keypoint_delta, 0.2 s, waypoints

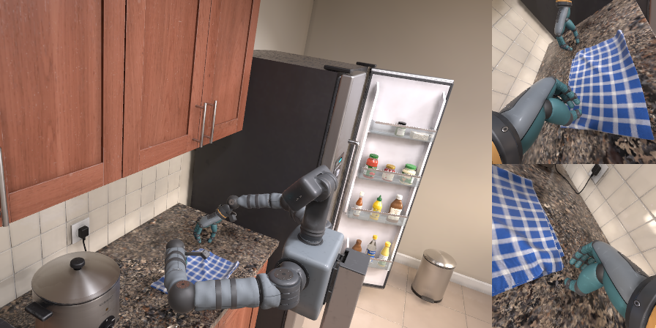R -60 932 1439, -5 100 -1, -97 -5 -23, 32, tips 15 23 124, 21 70 125, 4 71 126, -13 71 122, -28 72 110. L -124 897 1133, 0 100 4, 3 4 -100, 8, tips 15 -35 125, 21 -59 125, 4 -58 125, -13 -59 122, -28 -61 109. Camera 1886, 5 35 94, 99 -14 0

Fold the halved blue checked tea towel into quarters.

R483499484524497501507504504t500496500i500504500m500504500r500505500l500505500 L499500499502501497502500506t500500500i500500500m500500500r500500500l500500500
